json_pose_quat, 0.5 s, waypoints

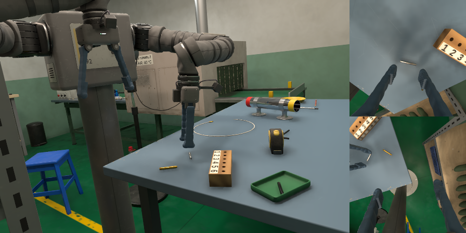R 399 -115 235, 0 0 -100, 10 -99 0, 124. L 478 78 57, -6 -10 -99, 84 -54 0, 55. Camera 1023 -377 283, -78 59 -21, 62 78 -10
{"right": {"position": [0.399, -0.115, 0.235], "rotation": [0.000, -0.999, -0.053, 0.000], "gripper": 0.124}, "left": {"position": [0.478, 0.078, 0.057], "rotation": [0.030, 0.875, 0.480, -0.052], "gripper": 0.055}}

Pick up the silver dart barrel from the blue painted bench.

{"left": {"position": [0.477, 0.077, 0.015], "gripper": 0.062}}
